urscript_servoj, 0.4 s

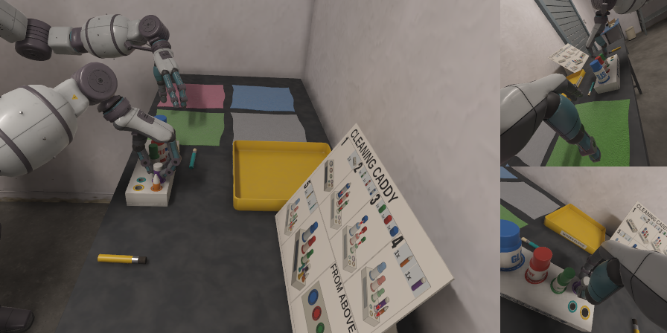R joints 51 28 -49 105 16 -83 51, 705 -62 79, 1 1 -100, 100 -1 1, 15, tips 22 40 153, 30 75 155, 6 74 155. L joints 34 43 -12 92 86 -68 -54, 684 320 97, 14 -22 -97, -48 84 -26, 119, tips 21 14 152, 30 -130 154, 6 -130 154. Torso joints 528. Base. Camera 881 -876 611, 6 84 -54, 100 -3 6
servoj([0.8897, 0.4861, -0.8511, 1.8412, 0.2828, -1.4468, 0.8963]) # right
rq_move(223) # right
set_thumb([0.022, 0.040, 0.153]) # right
set_index([0.030, 0.075, 0.155]) # right
set_middle([0.006, 0.074, 0.155]) # right
servoj([0.5986, 0.7527, -0.2133, 1.6115, 1.4994, -1.1801, -0.9392]) # left
rq_move(0) # left
set_thumb([0.021, 0.014, 0.152]) # left
set_index([0.030, -0.130, 0.154]) # left
set_middle([0.006, -0.130, 0.154]) # left
set_torso([0.528])
set_base([0.000, 0.000, 0.0000])

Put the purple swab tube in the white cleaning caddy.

servoj([0.8840, 0.4836, -0.8526, 1.8305, 0.2772, -1.4345, 0.8955]) # right
rq_move(254) # right
set_thumb([0.022, 0.050, 0.150]) # right
set_index([0.030, 0.070, 0.153]) # right
set_middle([0.006, 0.069, 0.153]) # right
servoj([0.6012, 0.7513, -0.2147, 1.6079, 1.4992, -1.1809, -0.9403]) # left
set_base([0.000, 0.000, 0.0001])
